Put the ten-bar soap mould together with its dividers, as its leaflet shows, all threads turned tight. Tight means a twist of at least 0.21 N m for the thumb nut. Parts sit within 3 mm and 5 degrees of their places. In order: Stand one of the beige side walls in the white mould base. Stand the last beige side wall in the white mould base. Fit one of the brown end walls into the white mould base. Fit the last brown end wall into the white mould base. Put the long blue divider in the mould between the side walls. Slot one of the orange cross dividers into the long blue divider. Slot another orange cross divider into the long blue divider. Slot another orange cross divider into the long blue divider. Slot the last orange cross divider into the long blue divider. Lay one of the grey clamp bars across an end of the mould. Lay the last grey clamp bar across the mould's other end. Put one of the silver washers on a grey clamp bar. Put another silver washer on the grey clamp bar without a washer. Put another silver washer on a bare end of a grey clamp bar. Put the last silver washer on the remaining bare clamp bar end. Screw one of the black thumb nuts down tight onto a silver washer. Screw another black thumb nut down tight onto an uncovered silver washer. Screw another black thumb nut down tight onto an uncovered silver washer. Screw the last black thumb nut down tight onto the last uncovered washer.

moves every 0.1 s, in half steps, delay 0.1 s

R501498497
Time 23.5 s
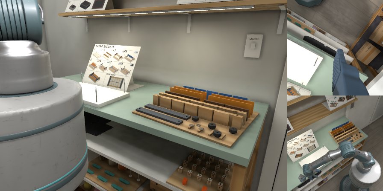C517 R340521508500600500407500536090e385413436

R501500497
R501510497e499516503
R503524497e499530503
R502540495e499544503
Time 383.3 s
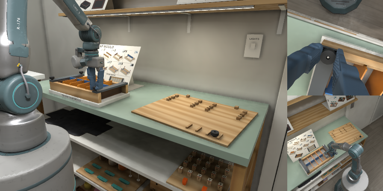C517 R441566488500600500431500572025e407445420

R512498504501616498500
R513498502500616500500
R515498500500616500500
R514498497500616498500
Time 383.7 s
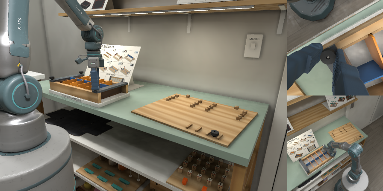C517 R443566489500600501506500600025e408445421

R513498494500616498500
R512498491499616498500
R510498489499616498500
R507498487499616499500
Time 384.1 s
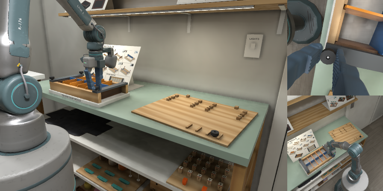C517 R446566488500600501577500563025e408445420

R504498486500616500500
R503498486500606500500
R500498488498586500500
R500498490498556500500
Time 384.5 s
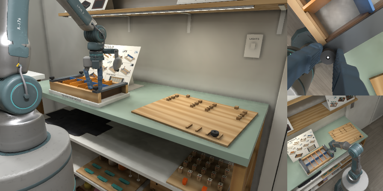C517 R446566485500600501600500491025e408445419

R501498494498526500500
hold
R501498498500500500500
hold
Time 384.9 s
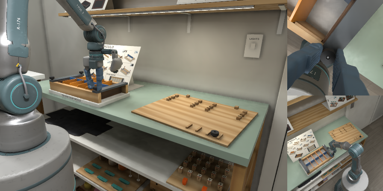C517 R446566485500600500596500473025e408445419

hold
R501498498500498500513
hold
hold
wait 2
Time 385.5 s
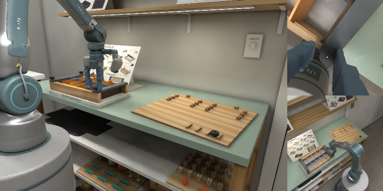C517 R447566485500600500596500474038e408445419

hold
R500496500500486500500
R503496503500462500500
R504498507500434500500
R502500510500406500500
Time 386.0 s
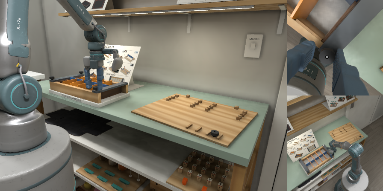C517 R447566485500600500599500485038e408445419

R496498512500390500500
R492498513502384500500
R488498510502384501500
R486498510501384498500
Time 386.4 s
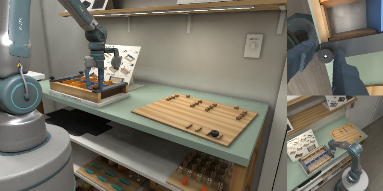C517 R447566488500600500578500562038e409446421

R485498507501384499500
R483498504500384500500
R483498500500384500500
R483498497500384500500
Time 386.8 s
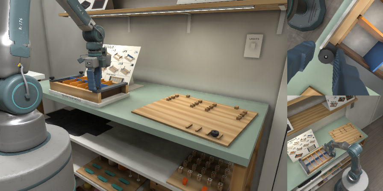C517 R443566490501600500507500600038e408445421

R484498494500384502500
R484498490500384502500
R486498487500384500500
R489496484500384500500
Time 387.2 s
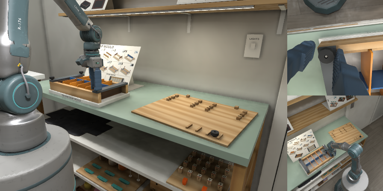C517 R440566488500600501432500573038e406445419

R491496484500384500500
R495498482500384500500
R498498482500384500500
R502498482500384500500
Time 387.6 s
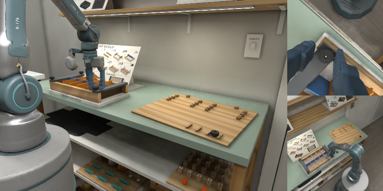C517 R439566486500600501400500510038e405445417

R506498485498384500500
R509498484498384499500
R511498488500384500500
R512498489500384500500
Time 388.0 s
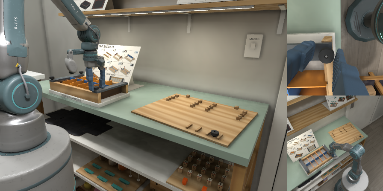C517 R441566483500600501432500426038e405444415

R514498492500384500500
R515498495499384498500
R514498499500394498500
R508498504500414498500
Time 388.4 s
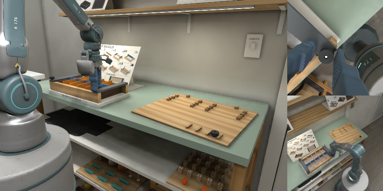C517 R444566481499600500507500400038e406444416

R505498505500444500462
R501498502500474500500
hold
hold
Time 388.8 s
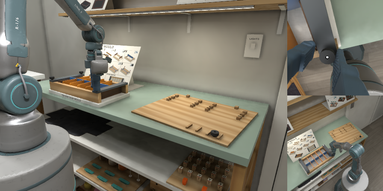C517 R445566482500600500541500409030e407445417

hold
hold
R498498495502514501500
R495498496502536501500
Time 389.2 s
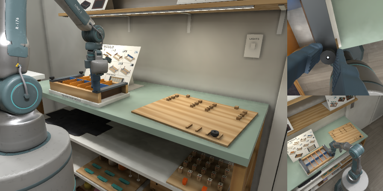C517 R445566483500600499540500408025e406445417

R491498494500566500500
R489498496500592500500
R486498497500608500500
R486498500500614500500
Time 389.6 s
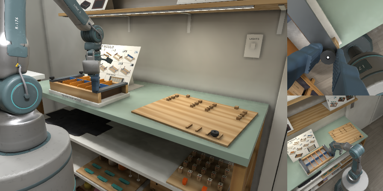C517 R443566482500600500491500400025e406444416

R486498503500612500500
R487498505500612500500
R490498507500612500500
R492498509501612501500
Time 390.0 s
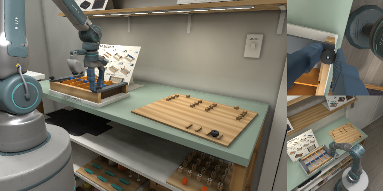C517 R441566483500600500422500437025e405445417

R493498510502612501500
R496498511502612501500
R500498512502612500500
R502498512502612500500
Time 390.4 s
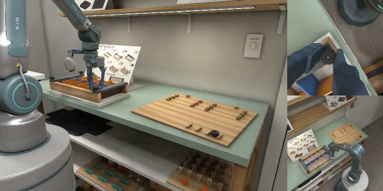C517 R440566486500600500401500512025e406445418

R505498511502614500500
R507498510502614499500
R509498509500612500500
R510498507500612500500
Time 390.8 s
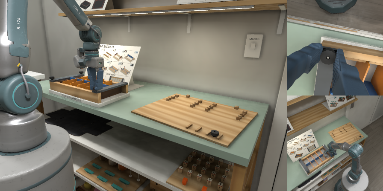C517 R441566488500600501439500580025e407445420

R511498505501612498500
R513498500501612498500
R512498498500612498500
R514498495500614498500
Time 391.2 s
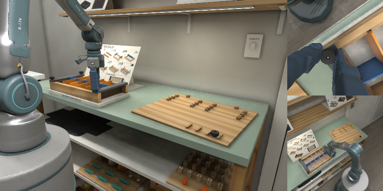C517 R443566489500600501513500599025e408445421

R513498493500614498500
R511498491500614500500
R506498488500604500500
R505498488500586500500
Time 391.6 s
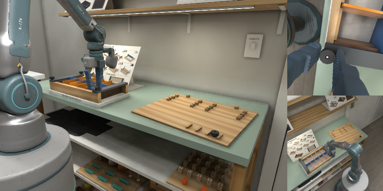C517 R446566488500600500573500568027e408445421

R503498492500556500500
R501498498500526500500
R500498500
hold
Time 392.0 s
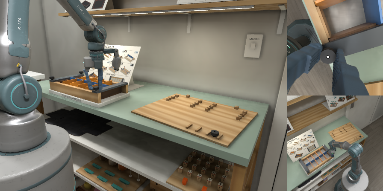C517 R446566486500600501595500531025e408445420

hold
R500498500500502500510
hold
hold
hold
